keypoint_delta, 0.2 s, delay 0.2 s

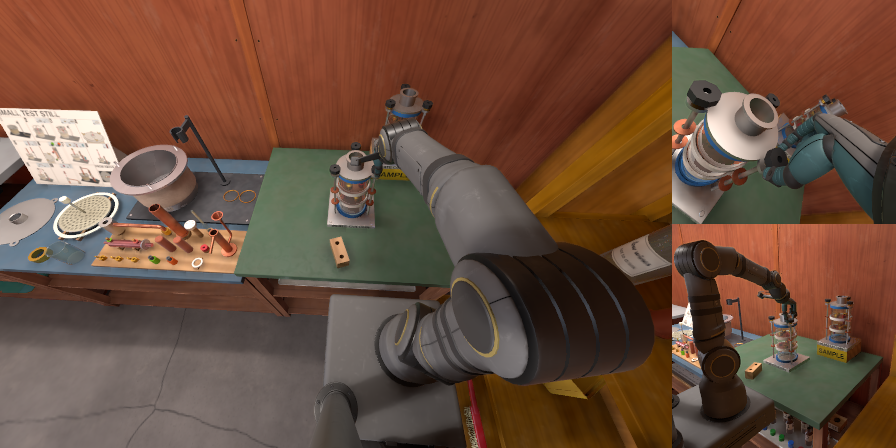R 112 432 462, 2 100 9, 5 -9 99, 16, tips 13 18 105, 13 55 105, 5 38 53. Base. Camera 666, 0 84 54, 100 0 0

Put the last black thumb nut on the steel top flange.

R500495501501498515499500485t500510498i502491498m500500500 B500500500
